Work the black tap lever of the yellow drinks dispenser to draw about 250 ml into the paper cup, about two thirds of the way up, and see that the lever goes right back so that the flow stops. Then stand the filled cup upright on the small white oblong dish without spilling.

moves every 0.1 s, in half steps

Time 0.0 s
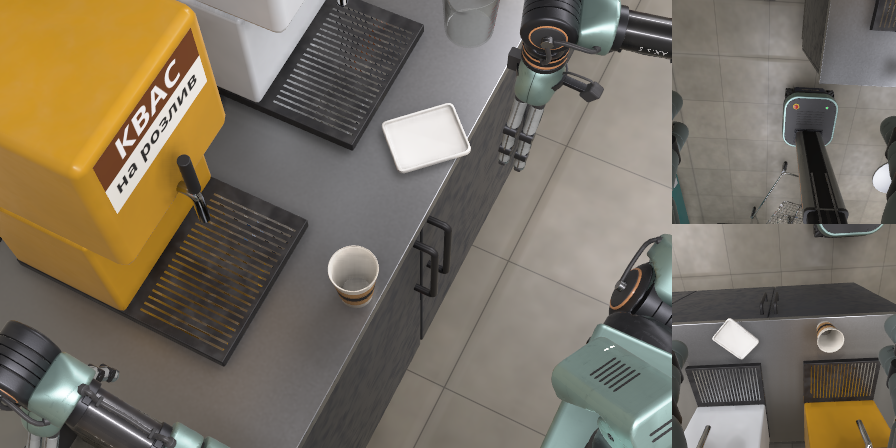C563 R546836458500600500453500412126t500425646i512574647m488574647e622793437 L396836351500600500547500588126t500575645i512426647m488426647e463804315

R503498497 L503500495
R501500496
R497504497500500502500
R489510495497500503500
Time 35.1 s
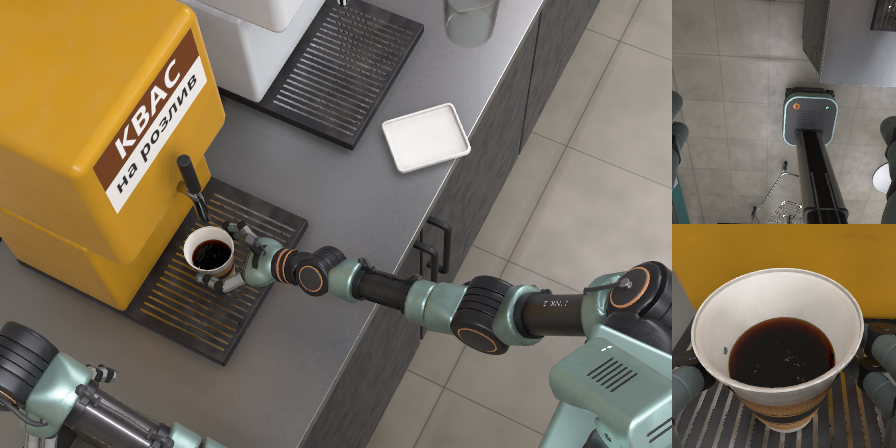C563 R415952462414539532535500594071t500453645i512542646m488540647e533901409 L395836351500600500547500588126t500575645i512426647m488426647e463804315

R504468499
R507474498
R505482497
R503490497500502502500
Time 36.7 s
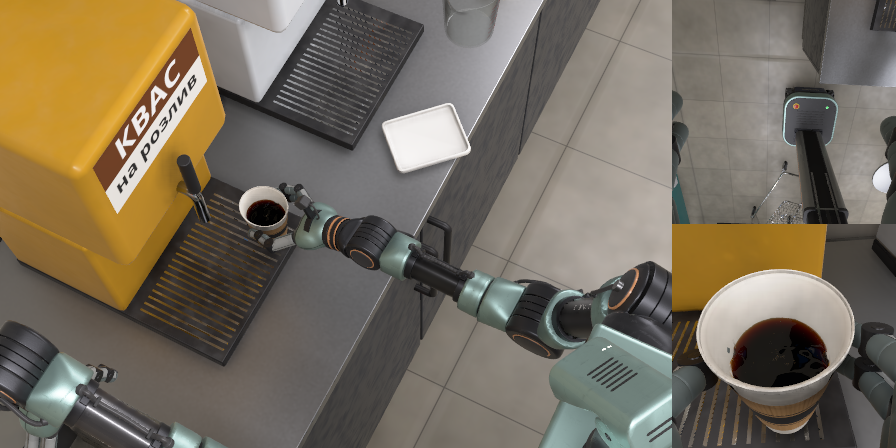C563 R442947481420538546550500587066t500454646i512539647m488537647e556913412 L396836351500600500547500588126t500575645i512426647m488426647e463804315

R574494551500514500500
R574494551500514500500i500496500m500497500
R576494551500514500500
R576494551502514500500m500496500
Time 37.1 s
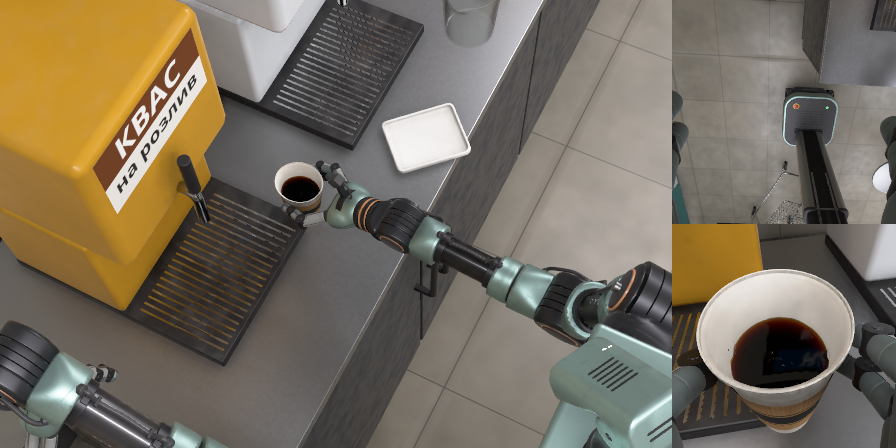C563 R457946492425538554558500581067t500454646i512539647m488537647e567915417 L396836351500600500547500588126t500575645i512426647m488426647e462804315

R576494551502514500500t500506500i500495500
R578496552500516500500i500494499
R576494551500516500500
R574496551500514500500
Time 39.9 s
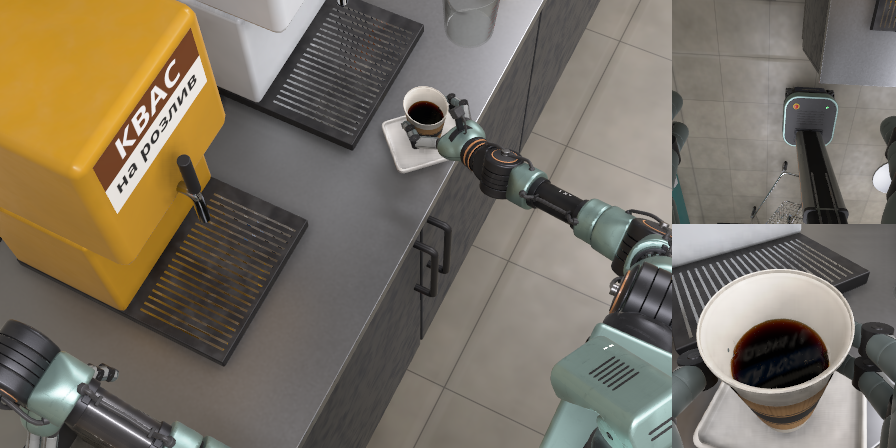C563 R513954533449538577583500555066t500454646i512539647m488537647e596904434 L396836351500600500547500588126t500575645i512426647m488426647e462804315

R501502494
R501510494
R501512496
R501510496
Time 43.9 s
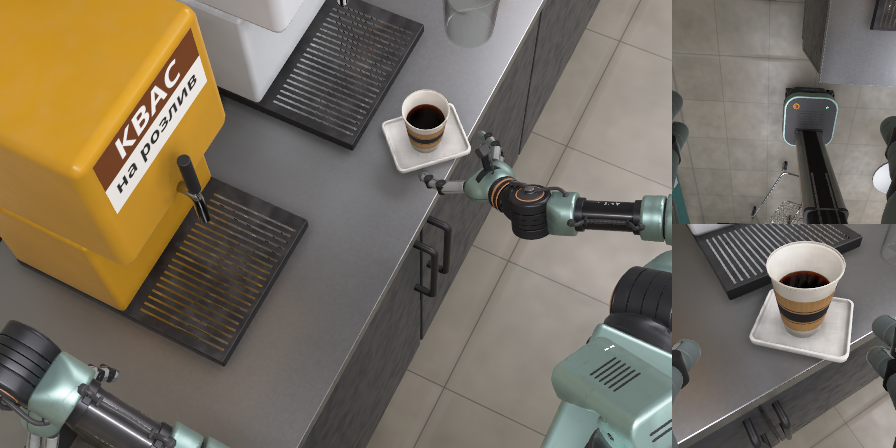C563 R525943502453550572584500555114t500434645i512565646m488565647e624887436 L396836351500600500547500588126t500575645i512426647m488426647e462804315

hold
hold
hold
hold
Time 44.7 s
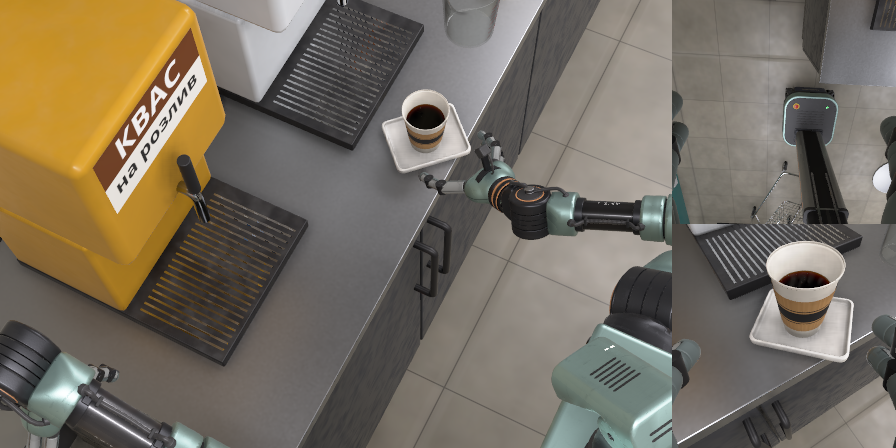C563 R525943502453550572584500555114t500434645i512565646m488565647e624888436 L396836351500600500547500588126t500575645i512426647m488426647e462804315

done
